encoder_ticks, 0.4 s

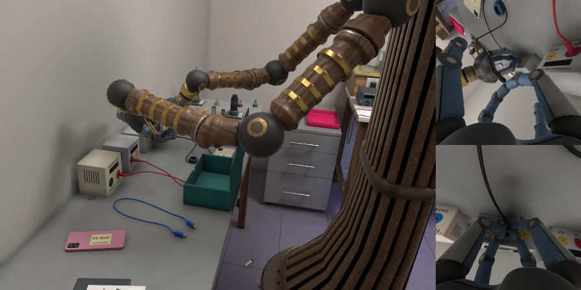R joints 36 39 -83 93 14 -78 -4, 767 -74 848, 52 -1 -86, 48 83 28, 7, tips 0 -12 178, 14 4 178, -1 14 179, -14 -4 178. L joints 42 45 -66 77 93 -78 -73, 744 81 976, -2 -82 -57, 2 57 -82, 0, tips 0 7 163, 116 0 177, 0 -8 163, -116 0 177. Torso joints 441. Base. Camera 334 1280 1465, 13 -90 -42, -98 -17 5
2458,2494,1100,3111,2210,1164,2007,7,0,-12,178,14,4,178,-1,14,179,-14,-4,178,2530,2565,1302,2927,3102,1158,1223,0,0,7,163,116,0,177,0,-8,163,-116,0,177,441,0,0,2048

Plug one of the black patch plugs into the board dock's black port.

2443,2502,1112,3087,2218,1178,2003,0,0,17,156,-28,0,143,0,-30,142,26,0,145,2527,2566,1303,2921,3104,1158,1220,0,0,-6,151,116,0,176,0,10,148,-116,0,177,441,0,0,2048
